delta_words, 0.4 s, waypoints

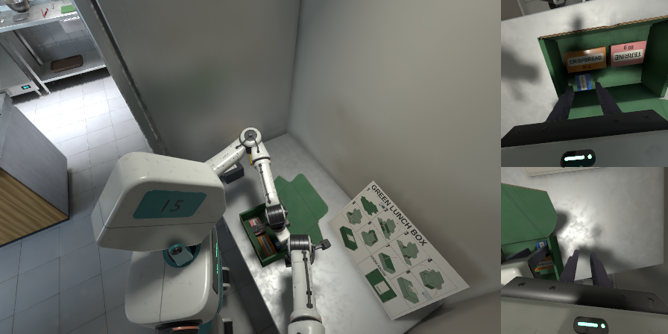R 134 915 242, 11 99 1, 12 0 -99, 29. L 87 1004 397, 13 99 6, -42 0 91, 54. Base. Camera 1066, -3 78 62, 100 4 0

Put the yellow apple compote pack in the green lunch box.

R right 0 L left 23 up 54 away 66 cw 2 tipleft 1 open 13 B500500500
